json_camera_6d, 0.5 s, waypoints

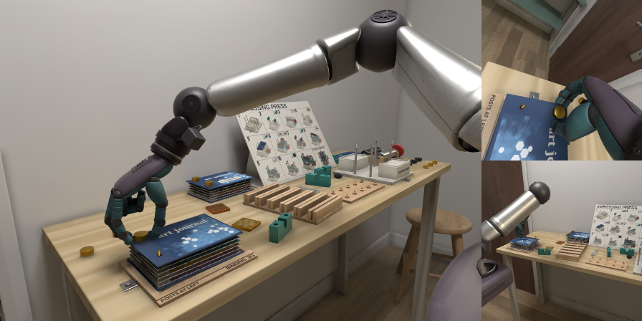R -174 126 537, 4 97 22, -93 11 -34, 31, tips 15 24 124, 24 69 125, 6 70 125, -10 40 66, -21 39 59. Base. Camera 298, -3 -98 -21
{"arm": {"position": [-0.174, 0.126, 0.537], "rotation": [0.360, 0.196, -0.912, -0.932, 0.114, -0.344], "gripper": 0.031, "thumb": [0.015, 0.024, 0.124], "index": [0.024, 0.069, 0.125], "middle": [0.006, 0.070, 0.125], "ring": [-0.010, 0.040, 0.066], "little": [-0.021, 0.039, 0.059]}, "base": [0.000, 0.000, 0.000]}

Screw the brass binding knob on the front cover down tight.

{"arm": {"position": [-0.174, 0.126, 0.540], "rotation": [0.862, 0.079, -0.501, -0.506, 0.189, -0.841], "gripper": 0.031, "thumb": [0.015, 0.025, 0.124], "index": [0.023, 0.070, 0.125], "middle": [0.007, 0.069, 0.125], "ring": [-0.010, 0.040, 0.066], "little": [-0.021, 0.039, 0.059]}, "base": [0.000, 0.000, 0.000]}
